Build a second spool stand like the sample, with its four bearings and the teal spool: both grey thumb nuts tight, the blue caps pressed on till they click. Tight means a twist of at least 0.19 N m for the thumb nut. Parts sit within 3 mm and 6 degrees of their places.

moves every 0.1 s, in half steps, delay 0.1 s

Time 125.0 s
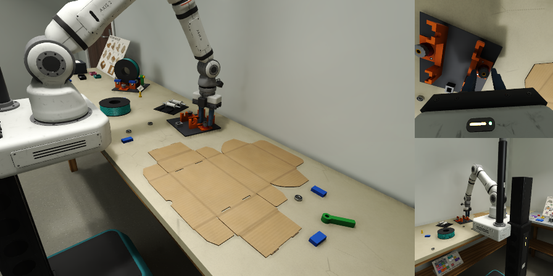C527 R504606498500600500586500449033e461469472

hold
hold
hold
hold
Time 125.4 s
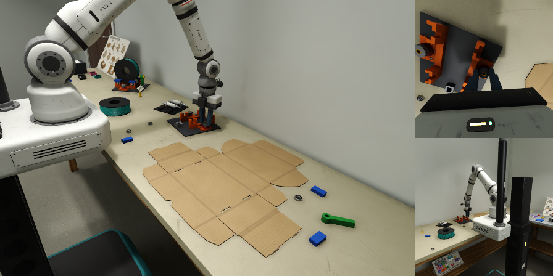C527 R504606498500600500586500449023e461469472

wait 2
R499498498499542498500
R499498498499584498500
R499498498500604500500
R499498498500606500500
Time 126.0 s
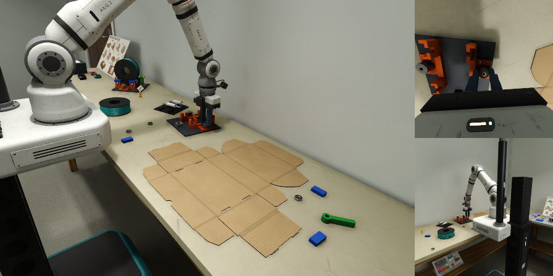C527 R504606498500600500562500421023e461469472

R500498500500606500500
R500498500500606500500
R500498500500606500500
R500498500500606500500
